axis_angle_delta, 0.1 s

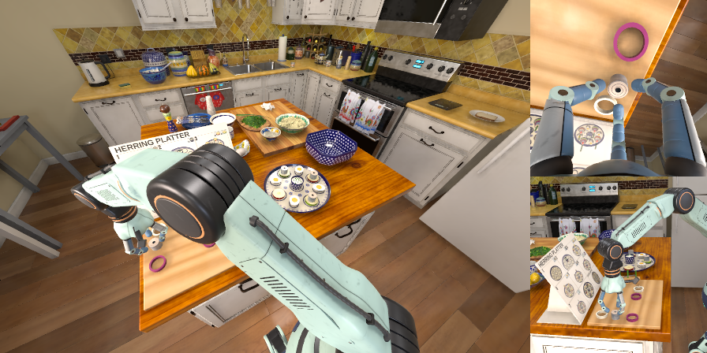R 462 377 59, 0 -1 -100, 27 96 -1, 43, tips 0 -30 147, 26 15 147, -26 15 147. Base. Camera 45 172 616, 64 -33 -70, -47 -89 0

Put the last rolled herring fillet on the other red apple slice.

position: 0.0 -0.1 -1.5; gripper: 3.4; thumb: 0.0 0.4 0.0; index: -0.4 -0.2 0.0; middle: 0.4 -0.2 0.0
base: 0.0 0.0 0.0
